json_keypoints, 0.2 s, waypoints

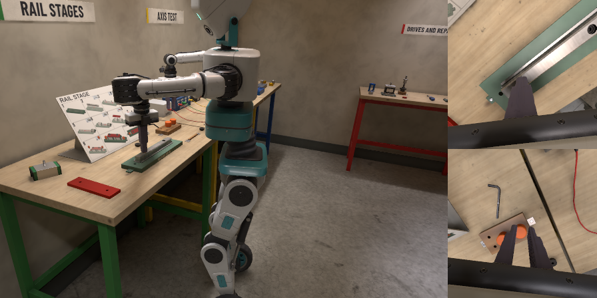R 406 -415 121, 0 0 -100, -77 -64 0, 22. L 397 82 61, -1 0 -100, -72 -69 0, 0. Base. Camera -38 1278 588, 7 -92 -38, -99 -10 5
{"right": {"points": [405.6, -415.0, 240.9, 421.9, -401.3, 120.9, 389.1, -428.3, 120.9]}, "left": {"points": [397.9, 81.8, 181.1, 390.0, 75.2, 61.1, 404.4, 89.1, 61.1]}, "base": [0.0, 0.0, 0.000]}

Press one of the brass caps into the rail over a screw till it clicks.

{"right": {"points": [404.5, -415.1, 242.4, 421.1, -401.3, 122.5, 388.3, -428.3, 122.4]}, "left": {"points": [398.5, 104.7, 204.1, 391.6, 97.5, 84.1, 406.0, 111.8, 84.1]}, "base": [-0.1, 0.1, 0.001]}
